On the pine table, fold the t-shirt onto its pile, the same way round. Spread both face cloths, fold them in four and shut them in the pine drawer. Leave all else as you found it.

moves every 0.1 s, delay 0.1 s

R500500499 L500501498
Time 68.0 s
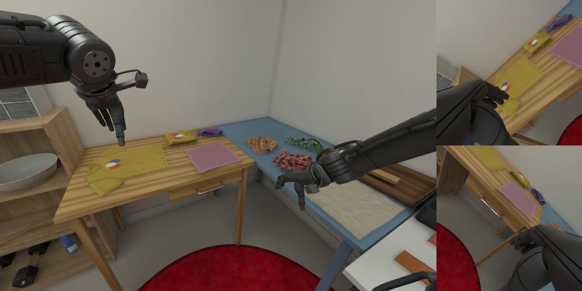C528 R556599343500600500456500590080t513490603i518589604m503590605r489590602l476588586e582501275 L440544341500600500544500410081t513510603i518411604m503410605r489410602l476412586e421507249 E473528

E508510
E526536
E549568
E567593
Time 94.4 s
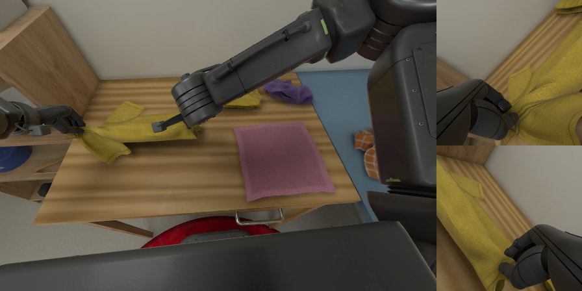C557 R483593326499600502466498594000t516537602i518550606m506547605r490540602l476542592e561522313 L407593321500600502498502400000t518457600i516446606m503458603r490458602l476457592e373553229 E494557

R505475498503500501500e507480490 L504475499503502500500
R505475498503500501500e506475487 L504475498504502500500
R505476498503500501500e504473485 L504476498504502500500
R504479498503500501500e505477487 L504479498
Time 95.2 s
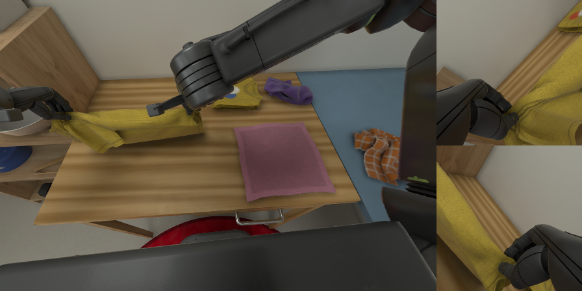C558 R483578329497600508467491594000t516537602i518550606m506547605r490540602l476542592e563511310 L407579323501600509494509401000t518457600i516446606m503458603r490458602l476457592e371552231 E494557

hold
R501500499
hold
hold
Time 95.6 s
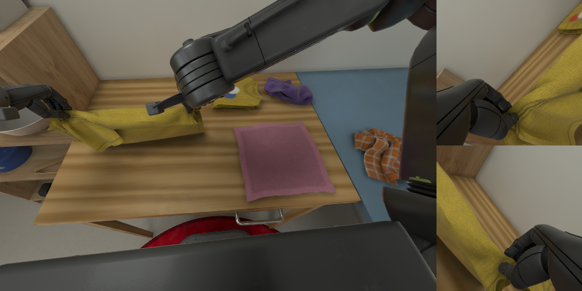C558 R483577329497600509467491594000t516538602i518550606m506547605r490540602l476542592e564510309 L408577323501600509494510401000t518457600i516446606m503458603r490458602l476457592e371552231 E494557

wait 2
R502497499 L501497499
R503493498501500501500 L502492498501501500500
R503486497 L503486497
R504481496502500501500 L504480496502502500500
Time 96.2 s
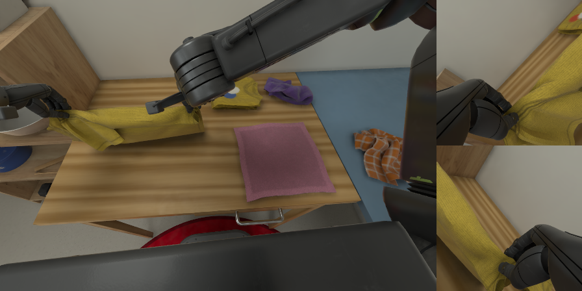C558 R483576329497600509467491594000t516538602i518550606m506547605r490540602l476542592e564510309 L408577323501600510493510401000t518457600i516446606m503458603r490458602l476457592e371552231 E494557

R506475496503500501500 L506475495503502500500
R508471496503500501500e513485486 L507470495503503500500
R509469496503500501500e515485484 L509469495503503500500
R511468495503500501500l501499500e516485483 L510468495503503500500
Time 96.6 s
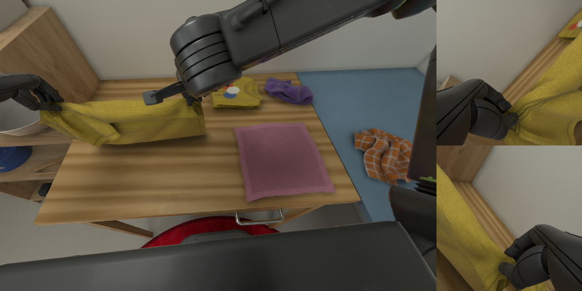C558 R484570328496599511467488594000t516538602i518550606m506547605r490540602l476542592e567507306 L409570322501599512492512401000t518457600i516446606m503458603r490458602l476457592e371551231 E494557

R512470495503500501500e516482480 L512469495503503500500
R513471496503500502500e515479476 L513471495503503500500
R513473496503500501500 L514473496503503500500
R514475496 L514475496503503500500
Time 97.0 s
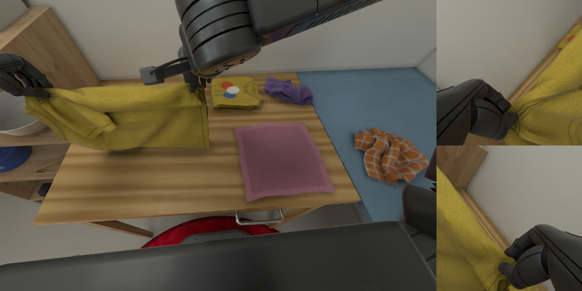C557 R489559324495599515467484593000t516538602i518550606m506547605r490540602l477542592e574501297 L413559318502599515488515402000t518457600i516446606m503458603r490458602l476457592e373549230 E494557

R515478496502500501500 L515477496
R515480497502500501500 L515480496502502500500
R516484497 L516483496
R516486497 L516486496502501500500
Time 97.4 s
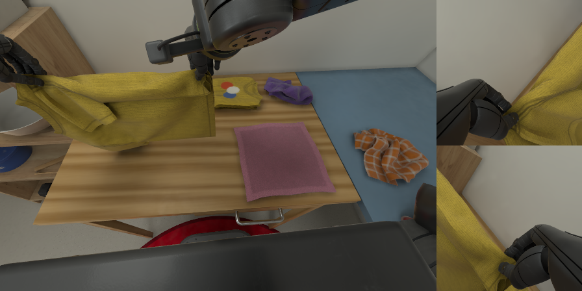C558 R492551326493598517467481593000t516538602i518550606m506547605r490540602l477541592e578498295 L417551320502598518485518403000t518457600i516446606m503458603r490458602l476457592e371546236 E494557

R517490496501500500500 L517489496
R518492497 L518491496
R519493497 L519493497
R521494498501501500500e520503488 L520493497
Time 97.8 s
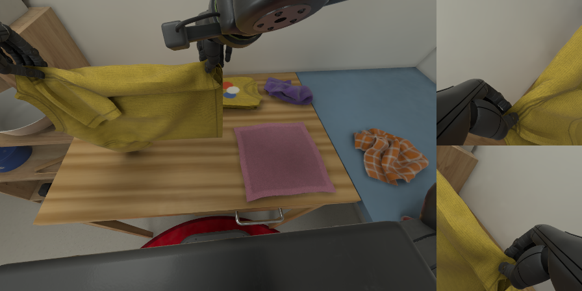C558 R497547325493598518467480592000t516538602i518550606m506547605r490540602l477541592e584499292 L421547319503598520484520403000t518457600i516446606m503458603r490458602l476457592e371543238 E494557

R522494497e522503487 L522494498501500499500
R524494498 L524494497
R525494498501500500500 L525495498
R526496498 L526495498
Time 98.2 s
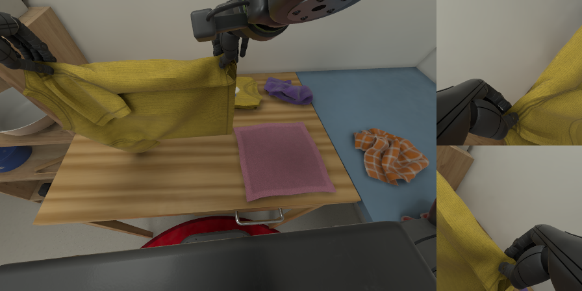C558 R501542321493598520469479593000t516538602i518550606m506547605r490540602l477541592e588498284 L425542316503598520484521403000t518457600i516446606m503458603r490458602l476457592e368537240 E494557

R528496498 L528496498
R529496498 L529496498501500500500e508478516
R531497498 L531496498
R532497499 L532496498
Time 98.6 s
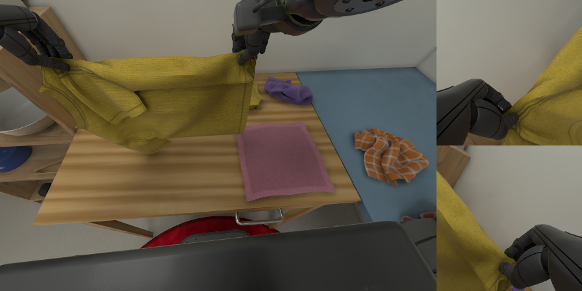C558 R509540321493598520468479592000t516538602i518550606m506547605r490540602l477541592e596502280 L433540315503598520484521403000t518457600i516446606m503458603r490458602l476457592e370531245 E494557

R533498499 L533497498e513471516
R533498499500500501500 L534498499e515467514
R534498499 L534499499e517465513
R535499499 L534499499e519467515
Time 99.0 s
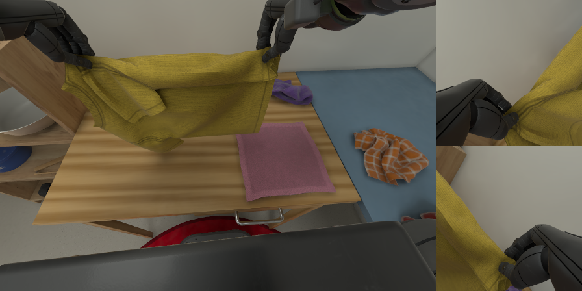C558 R520539321493598520468479592000t516538602i518550606m506547605r490540602l477541592e605509275 L445539315503598521484521404000t518457600i516446606m503458603r490458602l476457592e374522250 E494557

R532500499 L532499499
R528500500 L528500499
R522500500 L522500499
R516500500501500499500 L516500499
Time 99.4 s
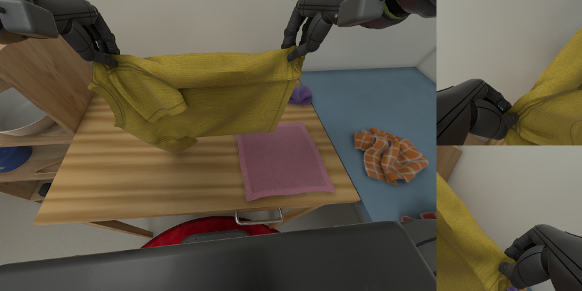C557 R534538323492598520468478592000t516538602i518550606m506547605r490540602l477541592e617517272 L458538316503598521485521403000t518457600i516446606m503458603r490458602l476457592e383512256 E494557

R510501499 L510501499
hold
L501501499
hold
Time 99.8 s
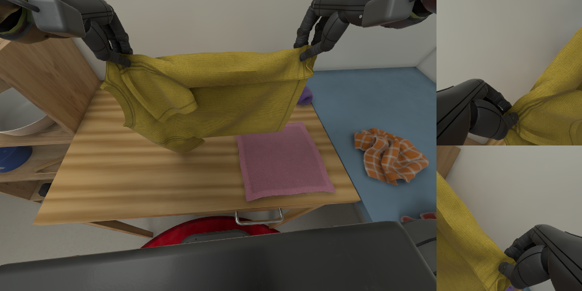C558 R535538321493598521468478592000t516538602i518550606m506547605r490540602l477541592e616521267 L459538315503598521484521404000t518457600i516446606m503458603r490458602l476457592e382510258 E494557

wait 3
R499500498 L499501498
hold
hold
L499500499
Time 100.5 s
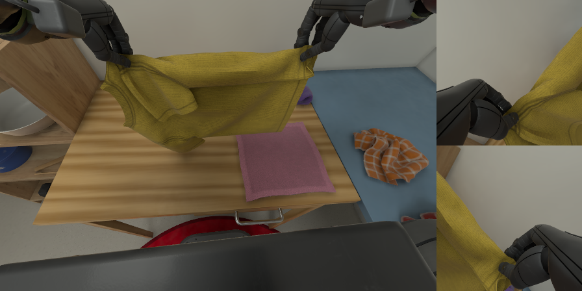C558 R535538321493598521468478592000t516538602i518550606m506547605r490540602l477541592e616521267 L459538315503598521484521404000t518457600i516446606m503458603r490458602l476457592e382510257 E494557

hold
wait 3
R499502501 L500503501
R499504504 L500504503
R499507507499501500500 L499507506
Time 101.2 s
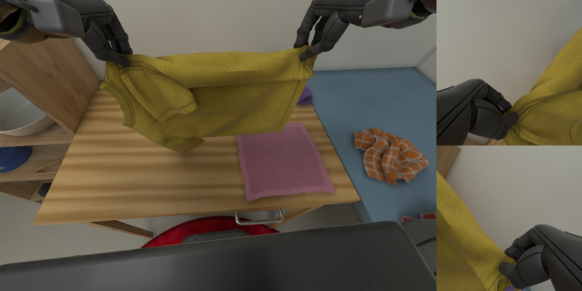C558 R535538321493598521468478592000t516538602i518550606m506547605r490540602l477541592e616521267 L459538315503598521484521404000t518457600i516446606m503458603r490458602l476457592e382510257 E494557

R499509509e497496503 L499509509
R498511512499501500500 L499512512499499500500
R498513515499501500500 L499513514
R498514517 L499514516499499500500
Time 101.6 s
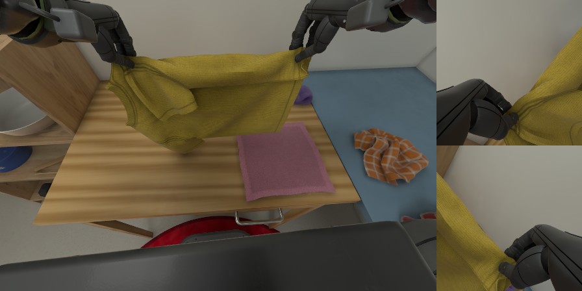C557 R537540326493598520468479592000t516538602i518550606m506547605r490540602l477541592e618520271 L462540319503598521485521403000t518457600i516446606m503458603r490458602l476457592e386510260 E494557

R498515517499501499500 L498515517
R498515517499502499500 L498515517499499500500
R498515517 L498515517499499500500e505500509
R498515517499502500500 L498515517499498501500
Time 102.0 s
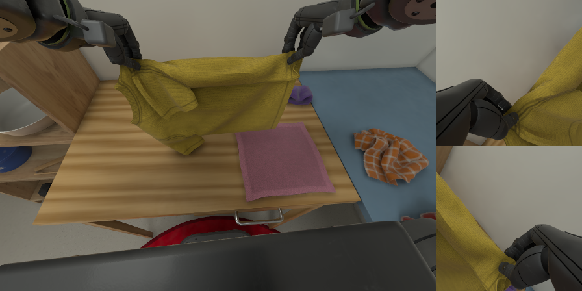C557 R537545333494598518470481593000t516538602i518550606m506547605r490540602l477541592e617520274 L461545326503598519486519403000t518457600i516446606m503458603r490458602l476457592e387512263 E494557

R498515517 L498515517
R498516517499501500500 L499515517499498500500
R498515517499501500500 L499515517
R498515517 L498516517499499500500
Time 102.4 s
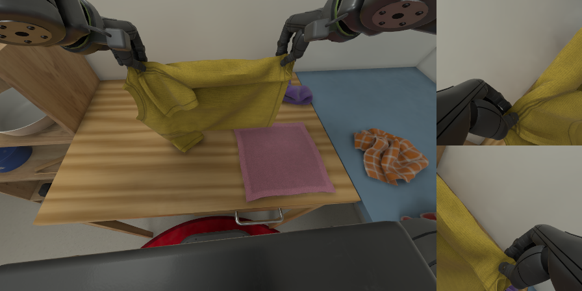C557 R536550339494598517471482594000t516538602i518550606m506547605r490540602l477541592e615520278 L461550332502598518488518402000t518457600i516446606m503458603r490458602l476457592e388512267 E494557

R498515517499501499500 L498516517499499500500
R498515517499501499500 L498516517
R499515516e491497510 L498515516499499500500
R499515516499501500500 L498516516
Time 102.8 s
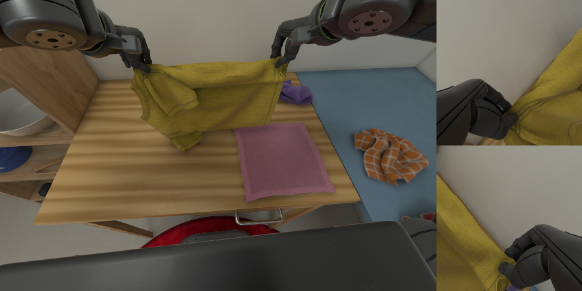C557 R536554344495599516472484594000t516538602i518550606m506547605r490540602l477541592e613521282 L460555337502599517489517402000t518457600i516446606m503458603r490458602l476457592e390514271 E494557

R499515516 L499516516499499500500
R499515516499501500500 L499516516
R498516516 L499516516
R499515516499501499500 L498516516499499500500
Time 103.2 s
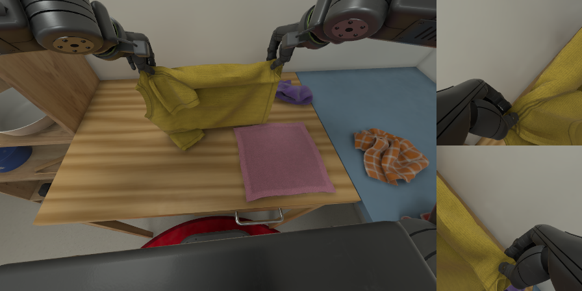C558 R533560348495599514473485595000t516538602i518550606m506547605r490540602l477541592e608521282 L457561342502599515489515402000t518457600i516446606m503458603r490458602l476457592e388516274 E494557

R498515516 L498516516e508502511
R498514516500501500500 L498516517499499500500
R498515516500501500500 L499516517
R499515516499501500500 L499516517500499500500
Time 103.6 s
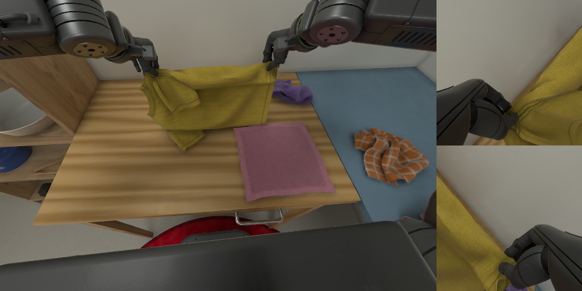C557 R535564356496599513473486595000t516538602i518550606m506547605r490540602l477541592e609521288 L459565349501599514491514401000t518457600i516446606m503458603r490458602l476457592e393517278 E494557

R499515517 L499516516499499500500
R498514517499501500500 L498516516
R498514517 L498516516
R498514516500501500500 L498516517500499500500
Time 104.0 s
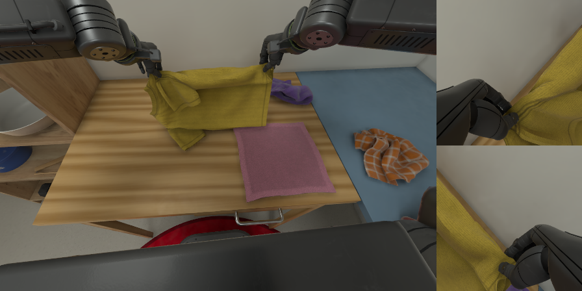C557 R534569361496599512474487596000t516538602i518550606m506547605r490540602l477541592e606522292 L459570354501599513492513401000t518457600i516446606m503458603r490458602l476457592e395519281 E494557

R498514516500501499500e489499511 L499516517
R498514516499501499500 L498515517499499500500
R498514517 L499515516
R498514517499501500500 L498516516499499500500
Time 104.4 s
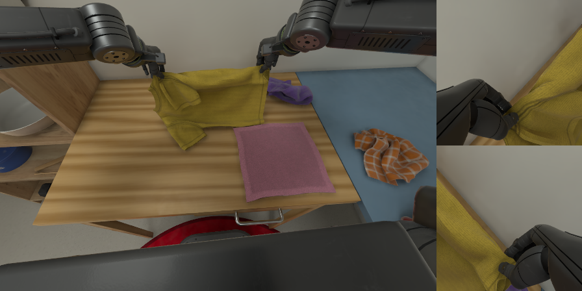C557 R534574367497599511475489596000t516538602i518550606m506547605r490540602l477541592e603523296 L459575361501599512492512401000t518457600i516446606m503458603r490458602l476457592e397522285 E494557

R498514516 L498516516
R499514516499501500500 L498516517499499501500
R498514516 L499516517499499500500
R498514517499502500500 L499516517499498500500e512506512
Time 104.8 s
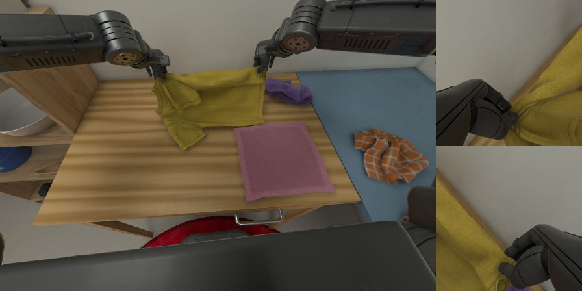C557 R533578372497599510476490596000t516538602i518550606m506547605r490540602l477541592e600525299 L458580365501599511493511401000t518457600i516446606m503458603r490458602l476457592e400525289 E494557

R498514517499502500500 L499516516499498500500e512505511
R498514517499502499500 L498515516499499500500
R498514516498501499500 L499515516498499500500
R498514516498501499500 L498515517498499500500
